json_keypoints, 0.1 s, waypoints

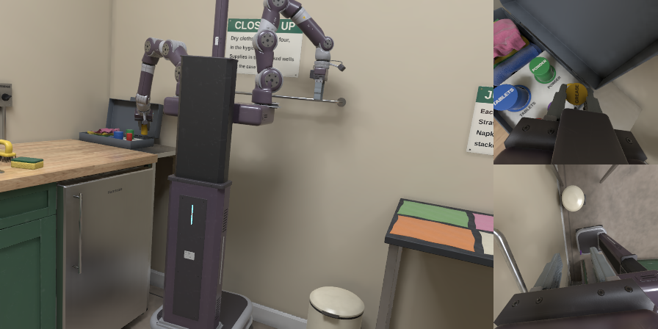R 173 -387 1274, 0 0 -100, -100 -1 0, 54. L 355 599 1020, 59 31 -75, 47 -88 1, 35. Base. Camera -1606 -665 1270, 94 30 -18, 32 -94 9
{"right": {"points": [172.8, -386.9, 1393.6, 210.0, -386.3, 1273.8, 136.4, -386.9, 1273.5]}, "left": {"points": [284.1, 562.1, 1109.3, 367.6, 574.5, 1019.7, 342.0, 622.9, 1019.3]}, "base": [0.0, 0.0, 0.000]}

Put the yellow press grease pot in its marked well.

{"right": {"points": [172.5, -387.6, 1393.5, 209.6, -386.9, 1273.6, 136.0, -387.5, 1273.4]}, "left": {"points": [293.2, 572.3, 1098.4, 375.4, 587.7, 1009.0, 352.3, 630.8, 1008.6]}, "base": [-0.1, 0.8, 0.000]}
